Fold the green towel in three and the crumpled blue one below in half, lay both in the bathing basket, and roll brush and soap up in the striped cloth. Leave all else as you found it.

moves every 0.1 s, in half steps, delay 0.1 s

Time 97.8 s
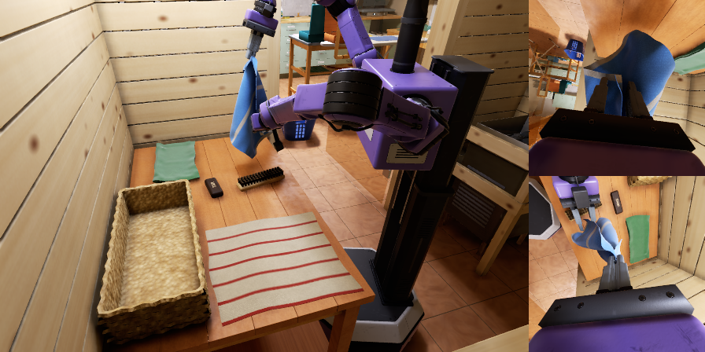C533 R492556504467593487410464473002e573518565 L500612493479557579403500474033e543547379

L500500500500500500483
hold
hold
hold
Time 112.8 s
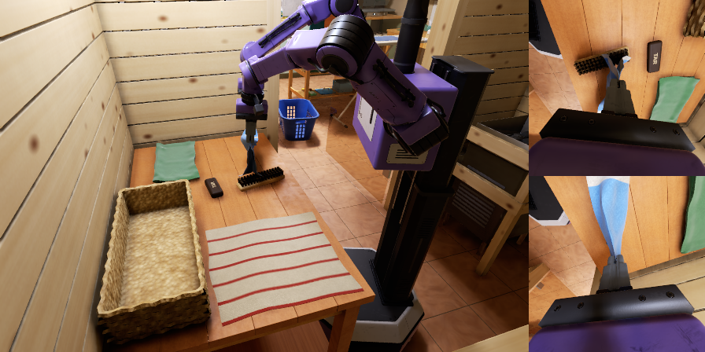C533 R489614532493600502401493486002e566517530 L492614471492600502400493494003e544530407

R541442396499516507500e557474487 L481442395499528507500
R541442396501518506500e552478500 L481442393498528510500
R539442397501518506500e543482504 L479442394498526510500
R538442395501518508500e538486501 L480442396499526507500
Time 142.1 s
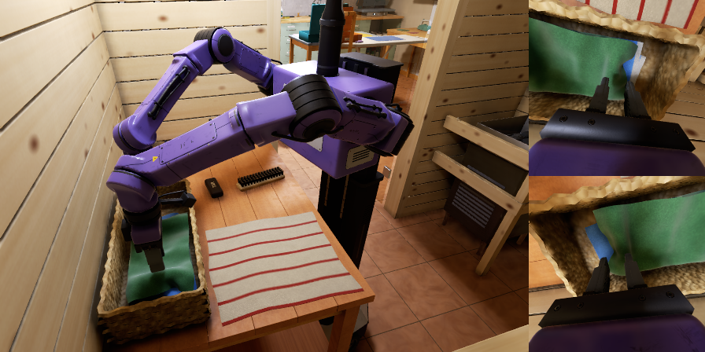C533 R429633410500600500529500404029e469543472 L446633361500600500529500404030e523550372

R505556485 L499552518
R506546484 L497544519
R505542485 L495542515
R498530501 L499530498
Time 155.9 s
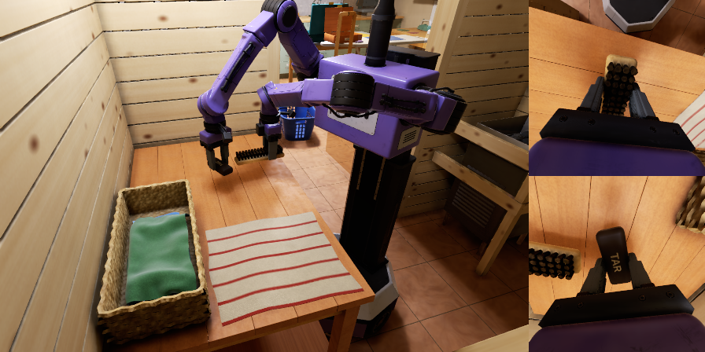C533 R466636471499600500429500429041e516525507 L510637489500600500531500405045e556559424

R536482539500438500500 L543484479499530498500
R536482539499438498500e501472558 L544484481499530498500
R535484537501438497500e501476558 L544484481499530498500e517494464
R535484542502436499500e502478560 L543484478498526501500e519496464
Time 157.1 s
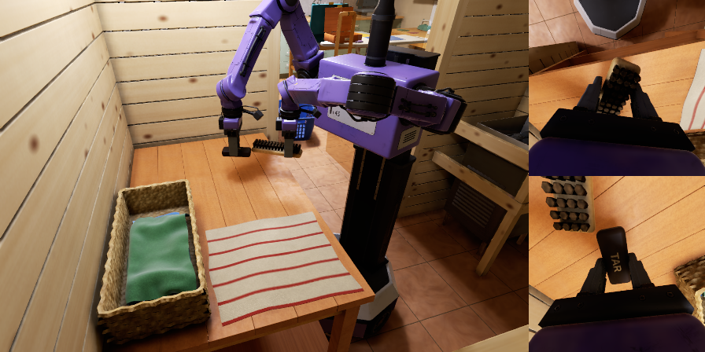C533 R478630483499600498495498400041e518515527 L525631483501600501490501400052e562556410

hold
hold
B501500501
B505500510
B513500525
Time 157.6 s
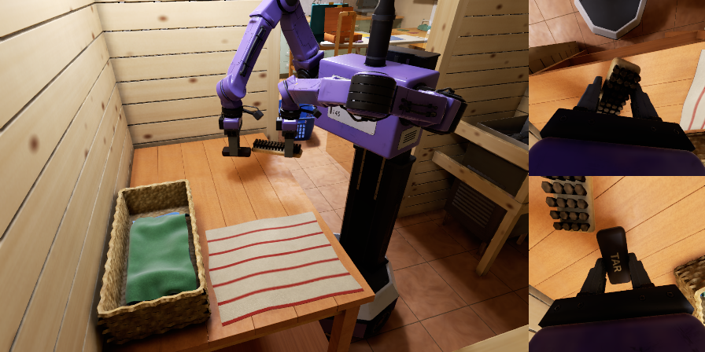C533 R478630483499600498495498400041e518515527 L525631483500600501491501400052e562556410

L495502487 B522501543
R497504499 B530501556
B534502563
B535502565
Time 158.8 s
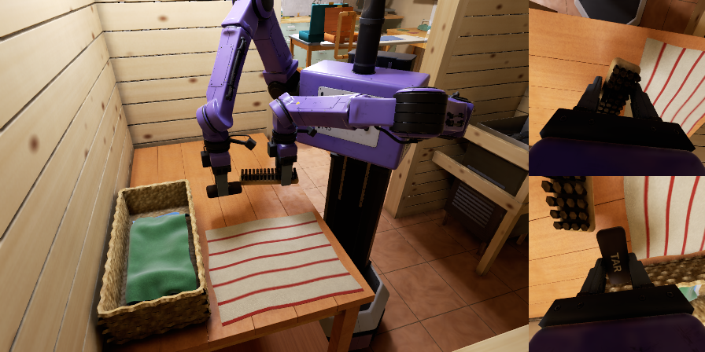C533 R473630426500600498528498404041e497515481 L518631442500600501524501403052e577556384

L497502488
hold
hold
R501500502500500500500 L503500501500498500500
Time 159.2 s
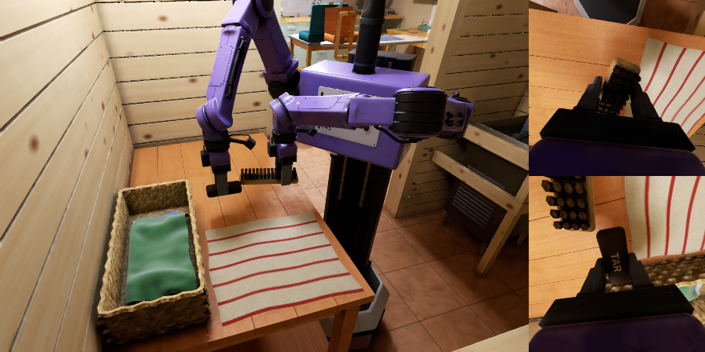C533 R473630426500600498528498404041e497515481 L518631442500600501524501403052e577556384

R502512504 L508512499500484500500
R502524504502500499500 L515524494498468501500
R503536507 L519534490497458499490e506494498
R502542504502502499500 L518542492497462499490
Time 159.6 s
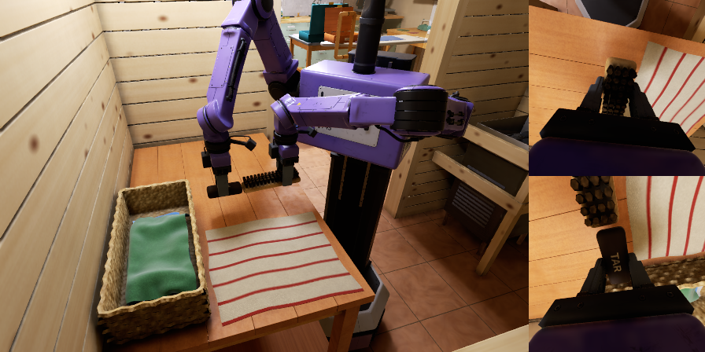C533 R474632427500600499528499404041e497515480 L520633441500600501531501405046e577555384

R502562504 L508562494500474500490
R501580502 L498582496500486500490e481538502
R501588502501502502500 L495586498500494500500e477548503
R500576500501502502519 L495576498500498500523e480544504
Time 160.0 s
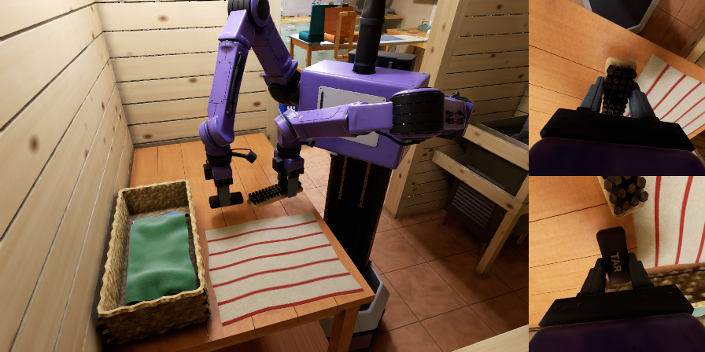C533 R474643427500600500528500404041e493520473 L522644440500600500548500412045e576558384

R500546500 L497546499e488528503
R500518500 L498518501499500503500
hold
L501500502
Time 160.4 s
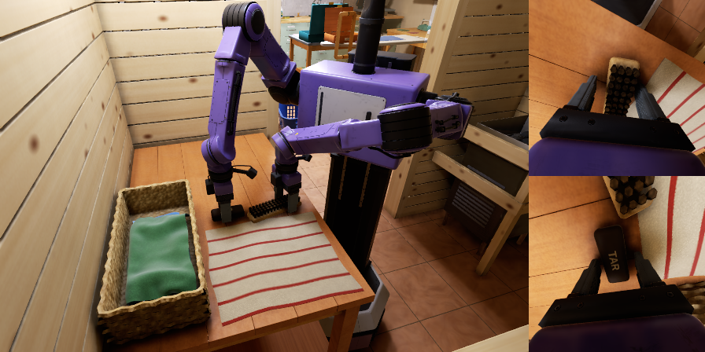C533 R474653427500600500527500404060e491526466 L521655440501600500549500413068e573564385

hold
hold
R502462499 L501462497
R502428495 L504428494500502500496e522462491
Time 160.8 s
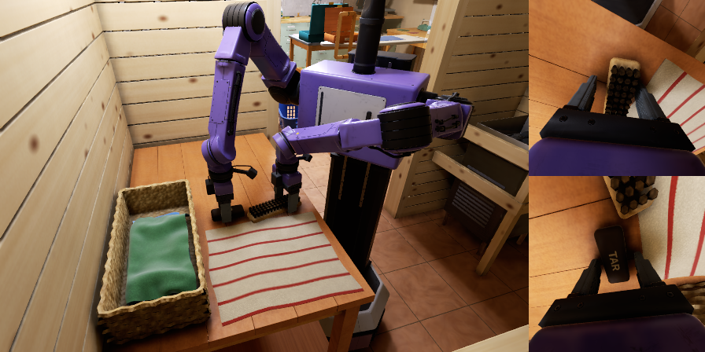C533 R474653427500600500527500404060e491526466 L521655440500600500549500413068e573564385

R504424472 L513422475500510500500
R508448447500500500496 L527446452500518500492
R509480414 L539474423500528500500e572498445
R509506398 L546500409501534497500e579518440
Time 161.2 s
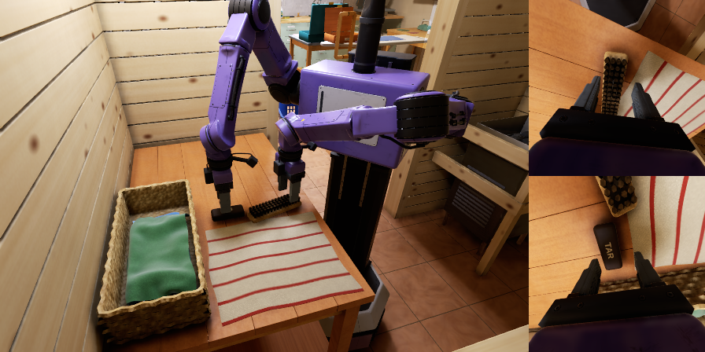C533 R474641423499600500527500404056e495521470 L523642436499600499544500410057e580557381

R508542421 L539538427501528497500e555536455
R505568455 L523568458499518498500e525546472
R502578484 L510578487e496546491
R498570496497500499489 L501570497498502501488e488540498
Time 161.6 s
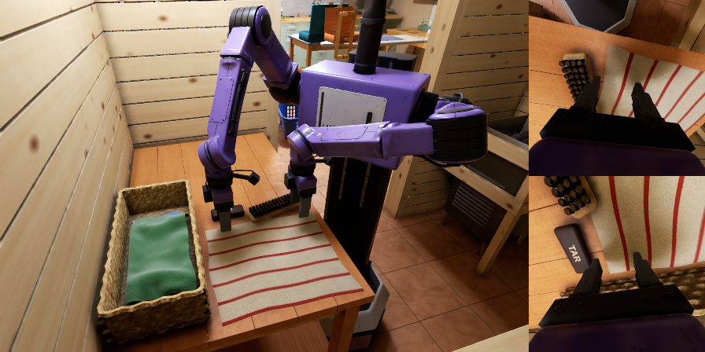C533 R476647408500600501527501404056e495529459 L530647422500600500528501404057e591563372

R499544498 L501544497e495528498
R502520495500500500477 L502518495500500500489e499514498
R504508494 L504506490
R503506492500500500490 L502506488500500500490
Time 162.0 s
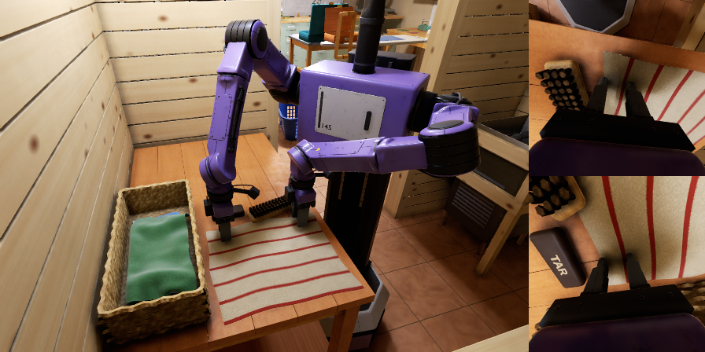C533 R476656407500600500527500404034e493535455 L530656422500600500527500404034e590568372

R502506490 L503506488500500500490
R502506488499500498490 L503506488499500498490
R502506488500500500490 L503506488499500498490
R502506490500500500493 L502506488499500498493
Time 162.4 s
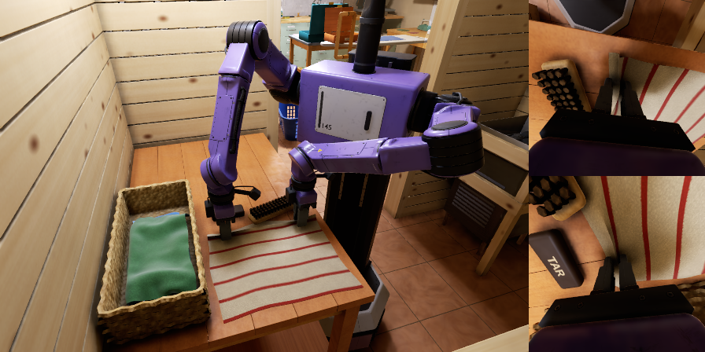C533 R476656406500600500527500404014e494535454 L531656420500600500526500404014e591568371

R502506490500500500493 L503506488500500500493
R502506490499500498495 L503506488500498500495
hold
hold
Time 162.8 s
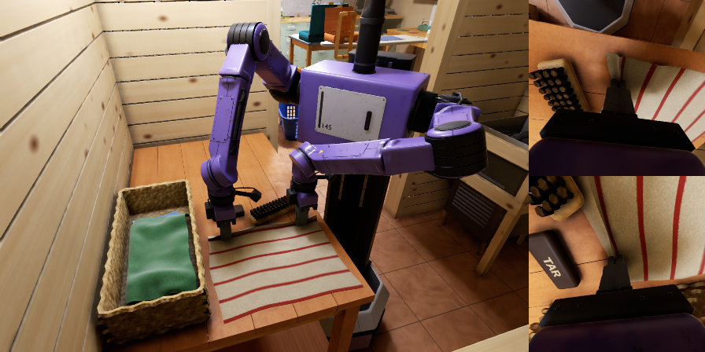C533 R477656404500600500527500404002e494536453 L531656419499600500527501404002e592568370

hold
L500506500497500499516
L498506505499500498535
L498506510
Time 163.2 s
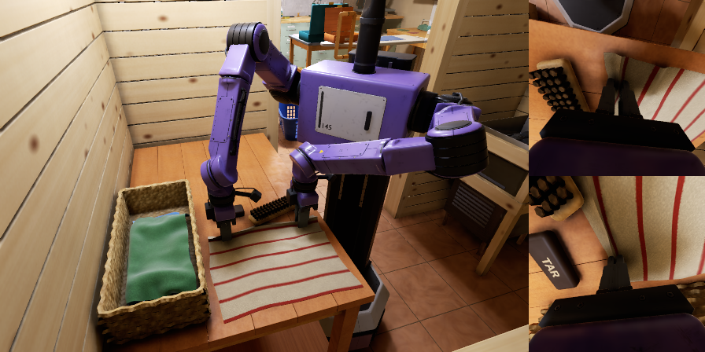C533 R477656404500600500527500404002e494536453 L531656419499600500527500404013e592568371

L497504512500500500519
L495504513
L495500513500500500503
L495472509e499488503
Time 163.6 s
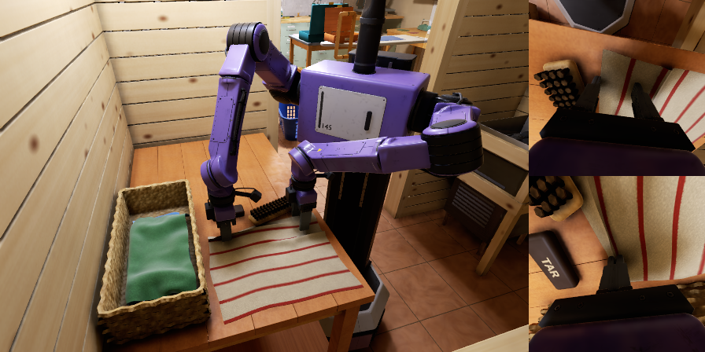C533 R477656404500600500527500404002e494536453 L531656421499600500527500404058e590568371

L494442507499500498503e502468506
L488428512500496500500e501460508
L482440523500488500504
L473464538500478500500
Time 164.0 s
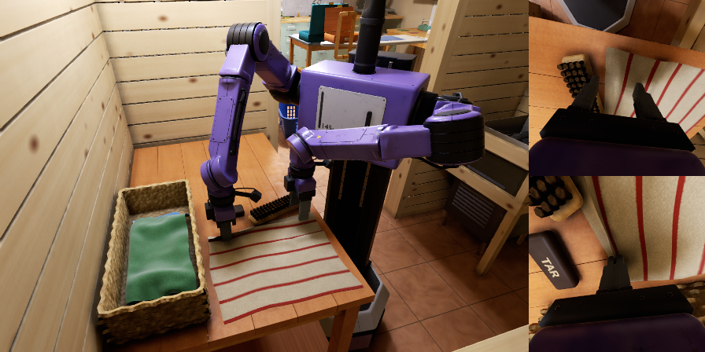C533 R477656403500600500527500404002e494536453 L529646423499600500529500404065e590563373

L465484552499470498504
L463498557502468499500e444488543
L464508554502468499500e449498539
L473524540500476500500e459510531
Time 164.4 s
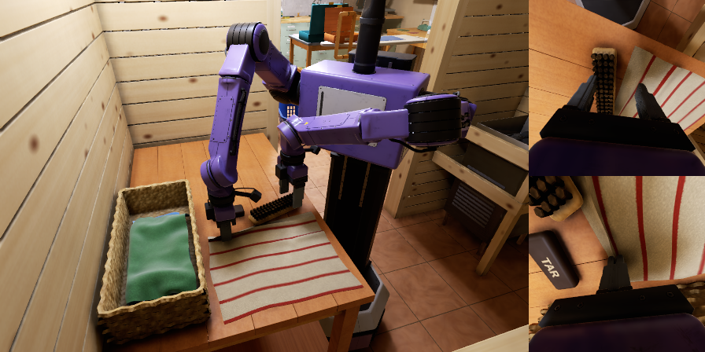C533 R477656403500600500527500404002e494536453 L523643433500600500546500411069e582558379

L482540525500486500500e467522520
L491554510501494502500
L497558503
L500542500
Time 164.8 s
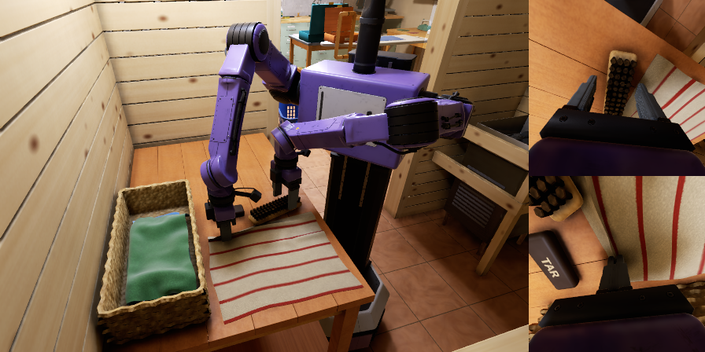C533 R477656403500600500527500404002e494536453 L520651437500600500554500416069e575561384

L500520500
hold
L499500498500500500466
hold
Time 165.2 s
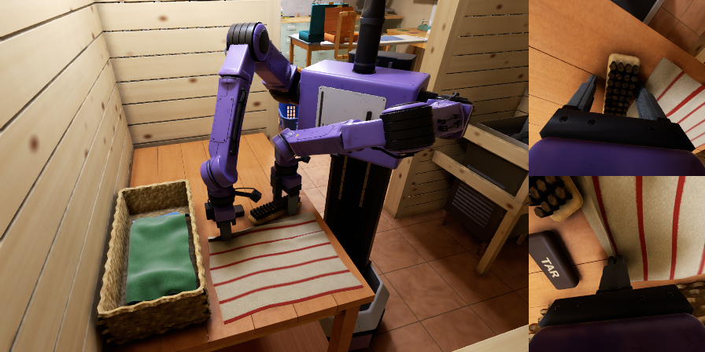C533 R477656403500600500527500404002e494536453 L520655438500600500554500416069e574564384

hold
hold
L499500498500500500490
L500500500500500500490
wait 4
L496496502500510500500
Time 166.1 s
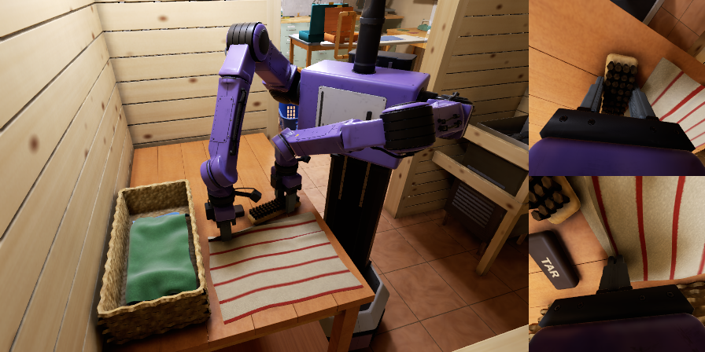C533 R477656403500600500527500404002e494536453 L520655438500600500554500416045e574564384

L496494506500520500500
L497496508500528500500e497514499
L497498508500530500500
L497502508500532500500
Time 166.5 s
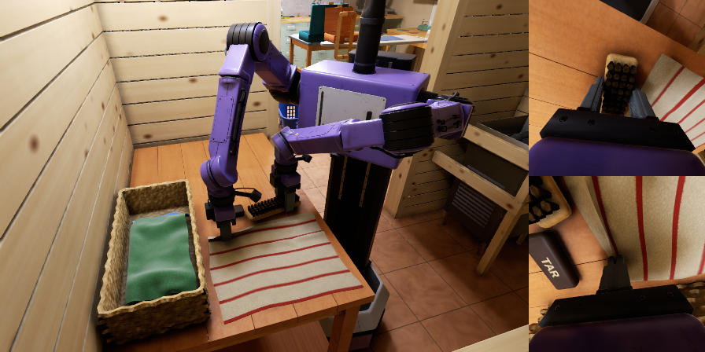C533 R477656403500600500527500404002e494536453 L520654438500600500547500412045e574564384

L497504508500530500515
L498504505500520500500
hold
L500502500500502500500
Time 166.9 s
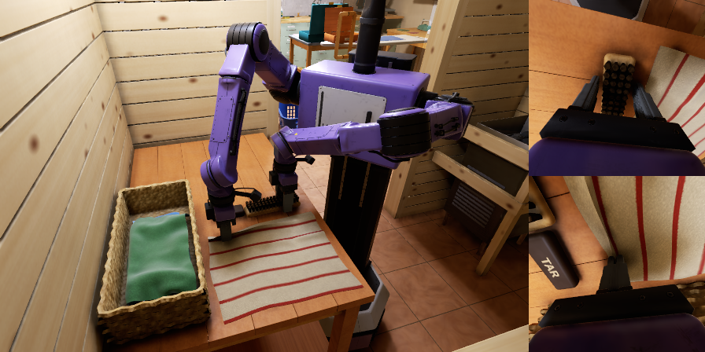C533 R477656403500600500527500404002e494536453 L519654440500600500528500404060e573566385

L499496498
L499464498e507484497
L502432495500500500497e518466492
L514428477e536460478
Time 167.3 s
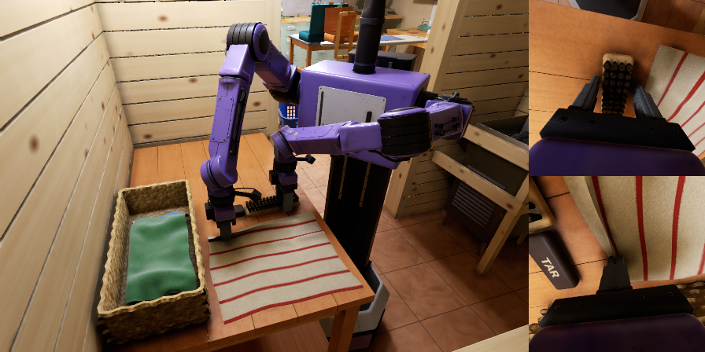C533 R477656403500600500527500404002e494536453 L519652440500600500527500404060e573566384

L531446454e551464467
L546470428e572480450
L554486416e581492446
L541498439
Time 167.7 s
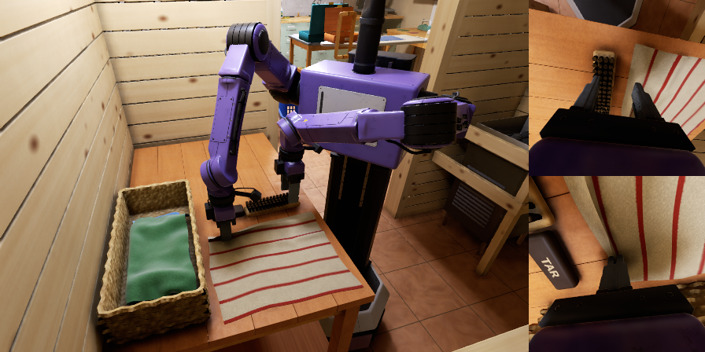C533 R477656403500600500527500404002e494536454 L524641433499600500526500404057e583559378

L520502470
L504502494
hold
R498506501500500500500
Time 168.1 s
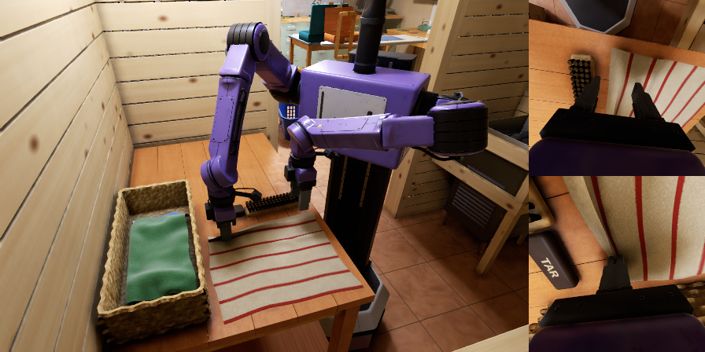C533 R477656403500600500527500404002e494536453 L530641425500600500527500404057e590559374

hold
L498508496
L502540488
L505574481e498544490
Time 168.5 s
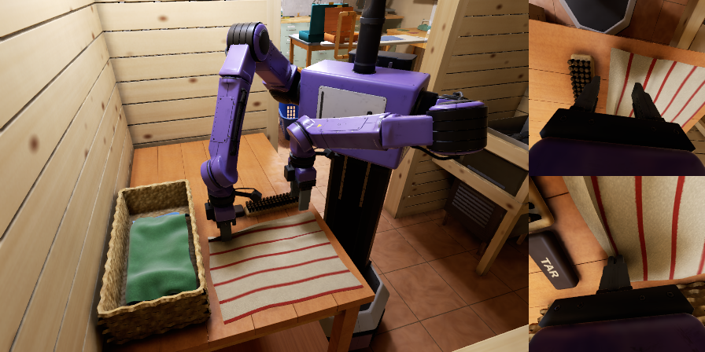C533 R477656403500600500527500404002e494536453 L530641425500600500527500404057e590559374

L506584482e497554488
L502570490500500500488
L501542493
L501518493500500500481
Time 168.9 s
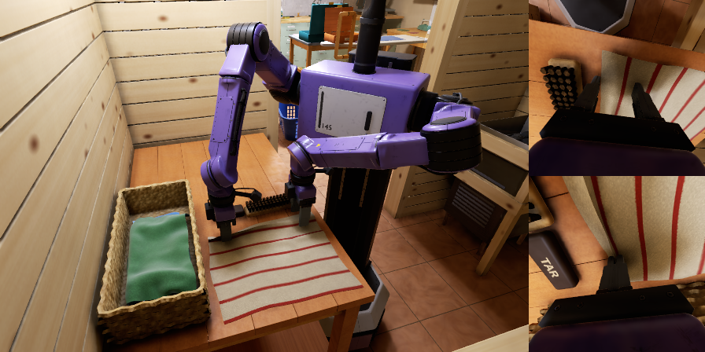C533 R477656403500600500527500404002e494536453 L530654422500600500527500404053e589567372

L502506490
L502506490500500500490
L502506488500500500490
L502506488500500500490
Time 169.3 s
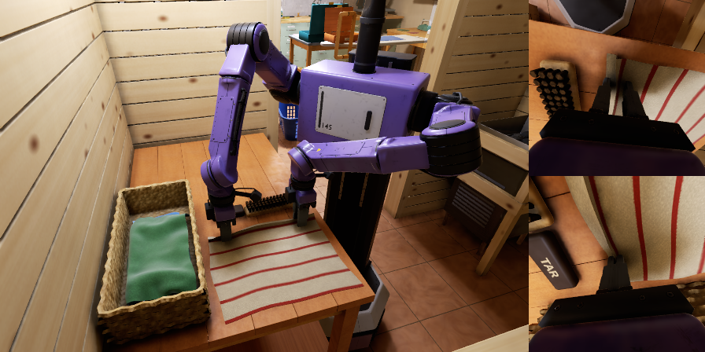C533 R477656403500600500527500404002e494536453 L531656421500600500527500404024e590568371

L503506488497500499490
L503506488497500499493
L503506488499500498493
L502506488
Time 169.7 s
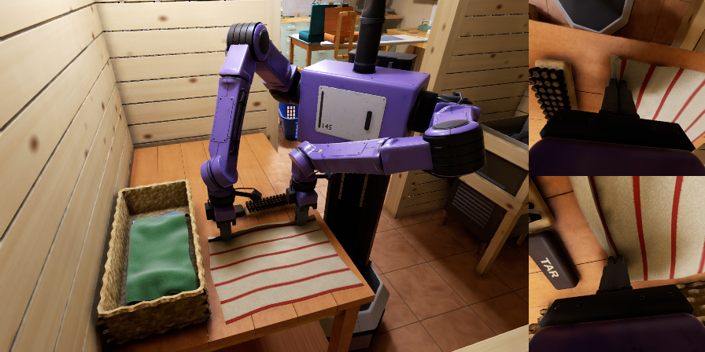C533 R477656403500600500527500404002e494536453 L531656420500600500527500404006e591568371

L503506492500500500495
L502506495
hold
hold
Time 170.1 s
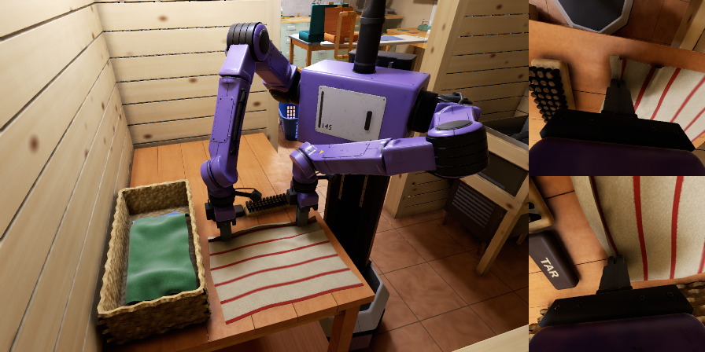C533 R477656403500600500527500404002e494536453 L531656419499600500527500404002e592568370

R495474513 L496472510e494482507
R492442527 L491440525e490464513
R488420538 L488420542e483452520
R488422549 L487422556e476454525
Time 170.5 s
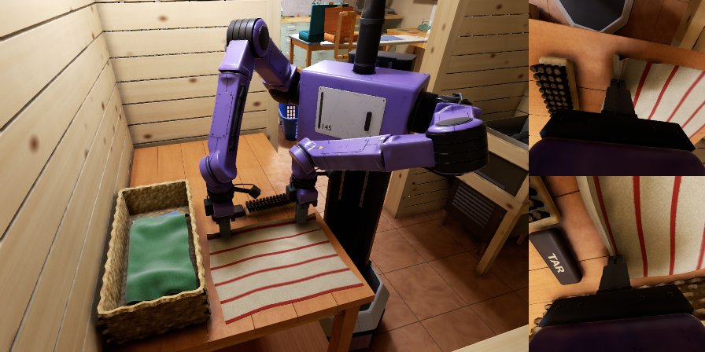C533 R476652405500600500527500404002e494532457 L531651420500600500527500404002e592565371

R483434557 L482436564e464460533
R480450565 L477450573e455468538
R477466573 L473466581e446478547
R475480580 L473480585e443486550
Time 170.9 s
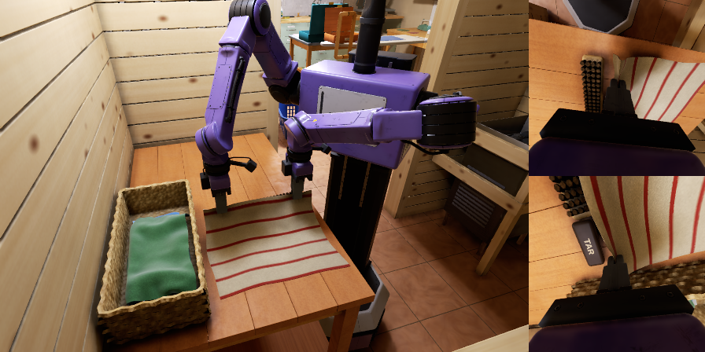C533 R473638415500600499527499404002e495522469 L527639432500600500527500404002e585557377

R476500582 L475498584e443496550
R477522575 L478516577e445506549
R483548553 L483534553e457518536
R491562525 L491546525e473526518
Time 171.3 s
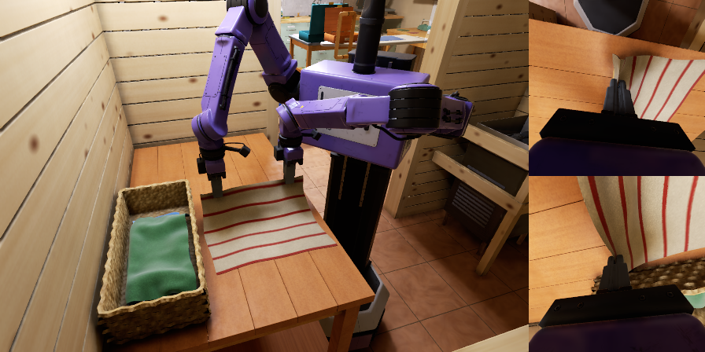C533 R469637429500600500527499404002e493518478 L523637446500600500527499404002e574555387

R501560493 L501546493e494526496
R509546475501500502512 L508538473500500500512e507522482
R507524480 L508522479e507512486
R502508499498500501514 L502510499500500500523
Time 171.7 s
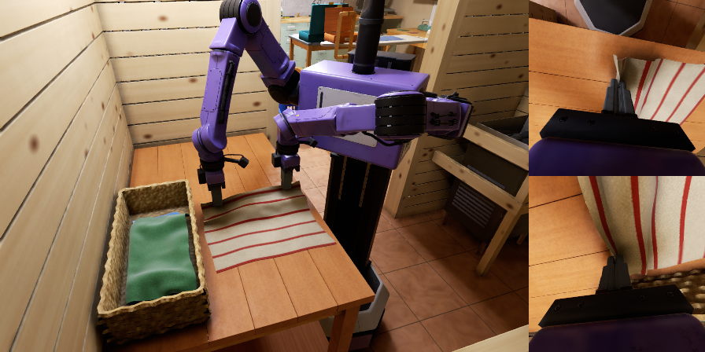C533 R468648432500600500527500404014e489523472 L522645449500600500527500404005e572560388

R497500512 L497502514
R494494518498500501510 L494494518500500500510
R498470510500500500500 L495468509
R504446500500500500524 L496446495500500500524
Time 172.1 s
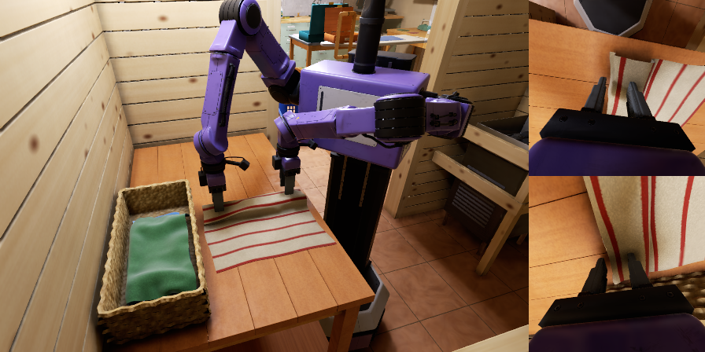C533 R468649433500600500527500404038e489523472 L522646450500600500527500404038e571560389

R513448490 L494450481e519480488
R522472484500500500525 L492472471500500500526
R526492480 L486492462
R524500479 L484500457
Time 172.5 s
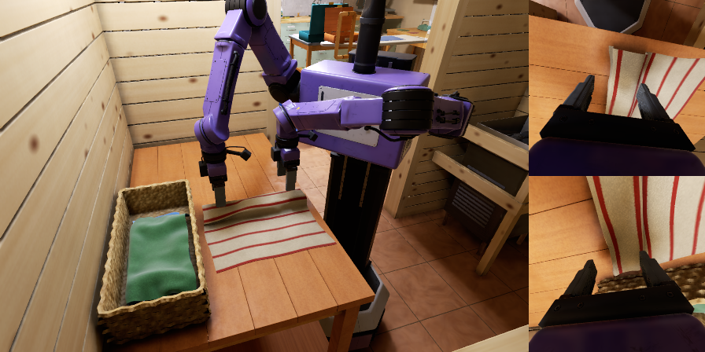C533 R470641432500600499527499404088e493519476 L521638447500600500526500404089e573557388

R518502486 L489502470
R508500494
hold
hold
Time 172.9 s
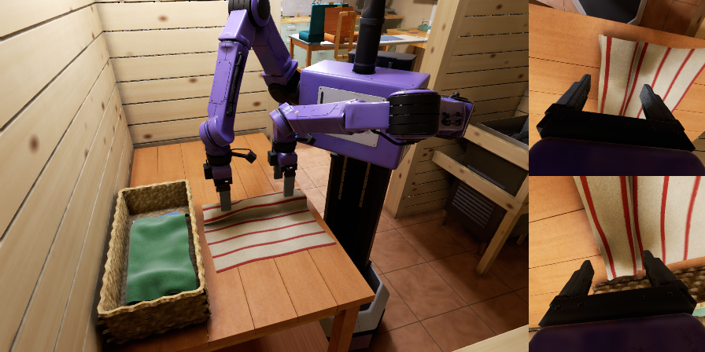C533 R474641429500600500527500404087e495519474 L519638441500600500527500404088e575557385

hold
hold
R501518497 L502520499
R501536497 L501542497e492528497
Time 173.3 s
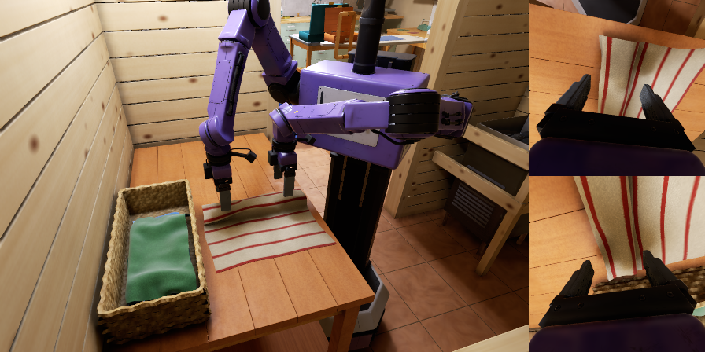C533 R473641429500600500527500404087e495519474 L519638442500600500527500404088e575557385

R501548497 L501558497e490538496
R500548496 L498560496e490536498
R501548497 L500558496e491532499
R502544499 L501554497e493530499
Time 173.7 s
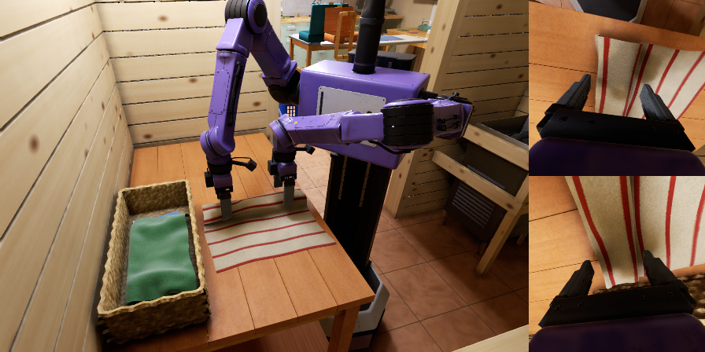C533 R473649428500600500527500404087e492523469 L519647441501600500527500404088e573563385

R502528499 L502534499
L502516499
R500502500
R500500500500500500471 L501500502500500500470
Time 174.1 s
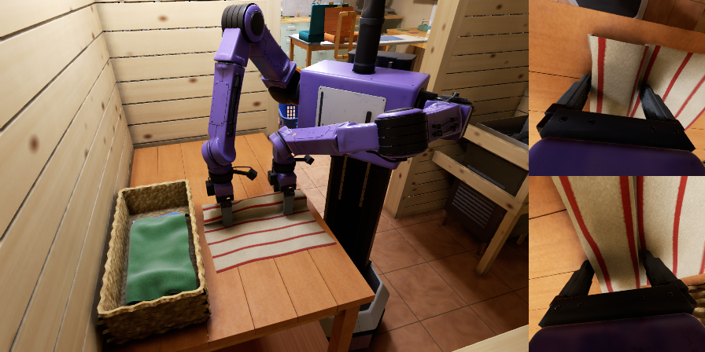C533 R474655428500600500527500404087e491527465 L519655441500600500527500404088e572567385

hold
L500500500
hold
hold
